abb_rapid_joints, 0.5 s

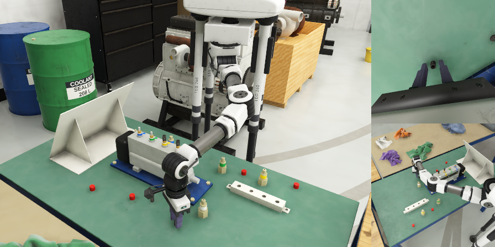R joints -27 87 102 56 86 78 18, 900 -1 24, -1 0 -100, -72 -69 0, 29. Torso joints 669. Base. Camera 1612 250 809, -83 -26 -48, -30 95 1
MoveAbsJ [-27.5,86.5,102.1,55.9,86.0,78.4,17.7], vmax, fine, tool0;
g_MoveTo 28.9;
Set_torso [668.7];
Set_base [0.0,0.0,0.0];

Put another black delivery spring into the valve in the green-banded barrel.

MoveAbsJ [-27.4,86.3,102.2,55.7,86.1,78.2,17.8], vmax, fine, tool0;
g_MoveTo 0.0;
